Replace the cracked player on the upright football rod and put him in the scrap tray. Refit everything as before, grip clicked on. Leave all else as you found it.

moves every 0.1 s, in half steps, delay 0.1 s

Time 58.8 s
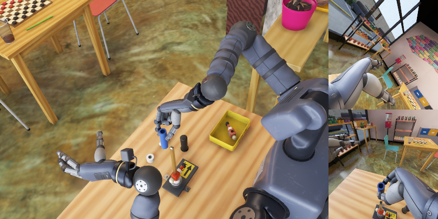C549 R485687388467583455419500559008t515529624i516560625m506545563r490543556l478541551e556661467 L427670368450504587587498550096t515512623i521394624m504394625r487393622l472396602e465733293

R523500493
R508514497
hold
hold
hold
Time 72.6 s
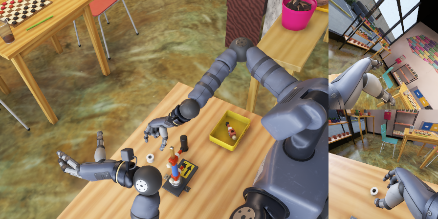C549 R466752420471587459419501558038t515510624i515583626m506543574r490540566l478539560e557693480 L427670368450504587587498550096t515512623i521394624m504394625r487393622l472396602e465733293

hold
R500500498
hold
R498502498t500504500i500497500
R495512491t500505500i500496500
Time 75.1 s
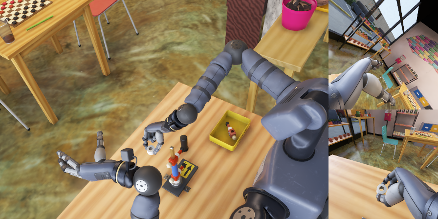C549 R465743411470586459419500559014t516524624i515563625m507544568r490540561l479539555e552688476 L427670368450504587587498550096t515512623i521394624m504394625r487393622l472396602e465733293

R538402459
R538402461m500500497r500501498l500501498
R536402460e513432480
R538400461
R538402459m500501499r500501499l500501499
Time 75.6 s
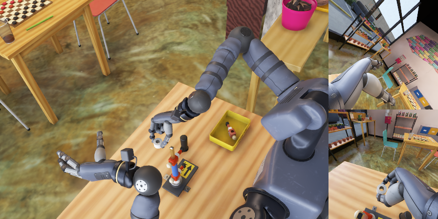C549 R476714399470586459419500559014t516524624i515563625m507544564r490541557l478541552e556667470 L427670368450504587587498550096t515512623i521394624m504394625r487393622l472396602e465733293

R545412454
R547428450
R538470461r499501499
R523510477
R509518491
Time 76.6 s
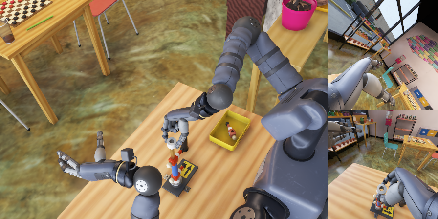C549 R487699386471587459419500559014t516524624i515563625m507545563r490543556l478542551e556658464 L427670368450504587587498550096t515512623i521394624m504394625r487393622l472396602e465733293

R498516500500500498500
R500514500
R500514500
R500512500
R500508500
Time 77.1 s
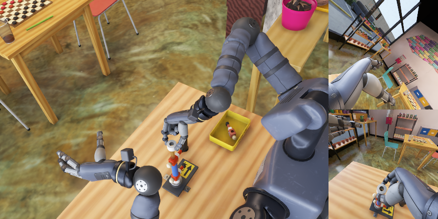C549 R487703387472587460419501558014t516524624i515563625m507545563r490543556l478542551e555659465 L427670368450504587587498550096t515512623i521394624m504394625r487393622l472396602e465733293

hold
hold
hold
R500524500
R502548500
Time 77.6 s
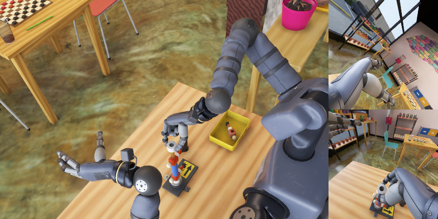C549 R487706386472587460419501558014t516524624i515563625m507545563r490543556l478542551e554660465 L427670368450504587587498550096t515512623i521394624m504394625r487393622l472396602e465733293

R502560500
R502558500e484520500
R502542500
R502524500
R502512500
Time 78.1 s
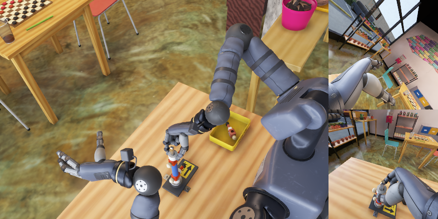C549 R487718387472587460419501558014t516524624i515563625m507545563r490543556l478542551e551665465 L427670368450504587587498550096t515512623i521394624m504394625r487393622l472396602e465733293

hold
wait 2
R502498500t500509498i501490497
R502496500t500499500i500499500
Rt500498500i500501500
Rt500497500i500502500
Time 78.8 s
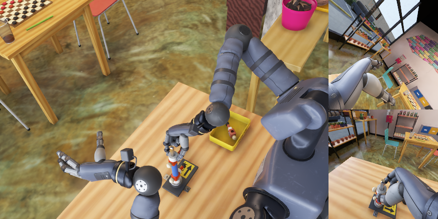C549 R487719387472587460419501558017t516523624i515565626m507545563r490543556l478542551e550665465 L427670368450504587587498550096t515512623i521394624m504394625r487393622l472396602e465733293

R500498500t500497500i500503500
R502498502t500493500i500510499m500500502r500499502l500499501
R507494511t500488500i500516499m500500506r501497503l501497503
R517490525t500491500i500513500r500498506l500499504
R530492546t500496500m499500506r500499504l501499503
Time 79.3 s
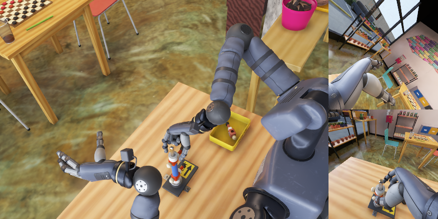C549 R489718389472587460419501558035t515512624i515580625m507545568r490540559l478539554e553665468 L427670368450504587587498550096t515512623i521394624m504394625r487393622l472396602e465733293

R537500566m499499505r500500503e567512554
R538520580m500499505r500500502l500500503e578528563
R532538589498500502500r500500502l500500503e584546564
R526550590r500500502
R522554588497500504500r500500502l501500502
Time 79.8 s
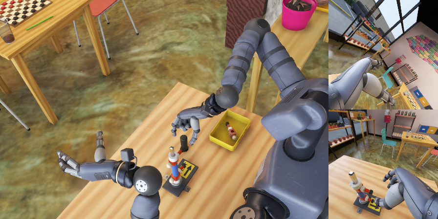C549 R497723407471586459419501558036t515512624i515582626m507543574r490540563l478539558e570671480 L427670368450504587587498550096t515512623i521394624m504394625r487393622l472396602e465733293

R520556588497500504500r500500502
R520558588498502502500
R519560583498502502500r500500501e593552525
R518560575497500504500e587544514
R511556552
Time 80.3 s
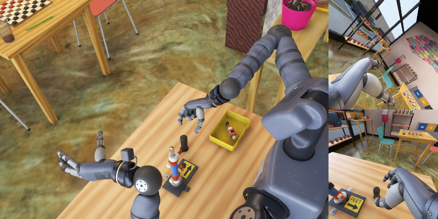C549 R504740432468584456419500559036t515512624i515582626m507544574r490540566l479539559e600691492 L427670368450504587587498550096t515512623i521394624m504394625r487393622l472396602e465733293

R505548525
R501528508
hold
hold
hold
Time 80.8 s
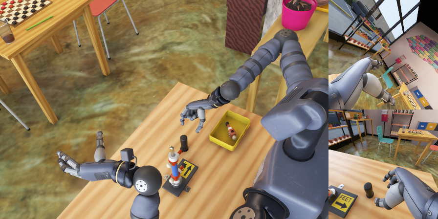C549 R504746436468584456419500559036t515512624i515582626m507544574r490540566l479539559e603695492 L427670368450504587587498550096t515512623i521394624m504394625r487393622l472396602e465733293

R492522487t499504500i500496500
R481546473t499505500
R475564464498500500500t500505500i500495500
R473570460t500504500i500495500e434542495 Le500500498
R478560467t500504500i500494500e445538492
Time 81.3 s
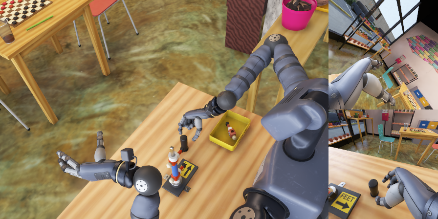C549 R499759429468584456419500559028t515517624i515576626m507544574r490540566l479539559e590702492 L427670368450504587587498550096t515512623i521394624m504394625r487393622l472396602e465733293

R485544476i500494500e461530493
R492524487t500504500i500494500
Rt500504500i500494500
Rt500504500i500494500
Rt500504500i500494500
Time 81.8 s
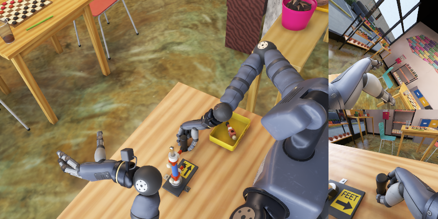C549 R497765425468584456419500559018t515522624i515567626m507544574r490540566l479539559e585706491 L427670368450504587587498550096t515512623i521394624m504394625r487393622l472396602e465733293

Rt500504500i500493500
Rt500504500i501493500
Rt500501500i500498499
Rt500507498i501492497m500500499
Rt501514496i502486495m500500497r500500497l500500498
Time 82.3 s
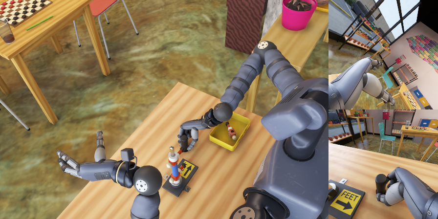C549 R497765426468584456419500559013t515525624i515562625m507544574r490540566l479539559e585706491 L427670368450504587587498550096t515512623i521394624m504394625r487393622l472396602e465733293

R500496500t502520494i503481493
R500476500t502519495m500500497r500500497l501500497
R500450498m500500497r500500497
R497424490m500500497r500500497l501501498e494452499 Le500500502
R495410479m500500497r500500497l500500498e483440494
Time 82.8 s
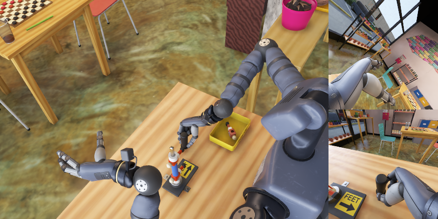C549 R497755425468584456419500559011t515526624i515561625m507544569r490540561l479540556e585700491 L427670368450504587587498550096t515512623i521394624m504394625r487393622l472396602e465733293

R492406467e473436490
R490408456m500500497r500501497l500500498e464438485
R489412450e455442478
R489412450m500500497l500501498e457440474
R488412452e462436471
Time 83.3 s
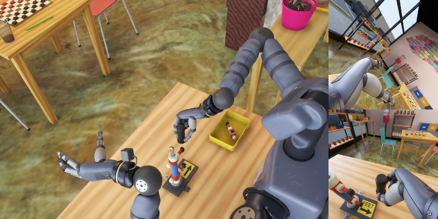C549 R494733415468584456419500559011t515526624i515561625m507544566r490541558l479540553e577687488 L427670368450504587587498550096t515512623i521394624m504394625r487393622l472396602e465733293

R488412452m500501498r499501499
R489412450
R489412450m500501498r500501499l500501499
R489414450e473438458
R487416446
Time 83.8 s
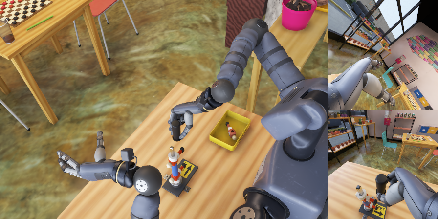C549 R491707400468584456419500559012t515526624i515561625m507545563r490542556l478542551e566667477 L427670368450504587587498550096t515512623i521394624m504394625r487393622l472396602e465733293

R486426438r500502499
R485444433
R488482452
R493516475
R499520494
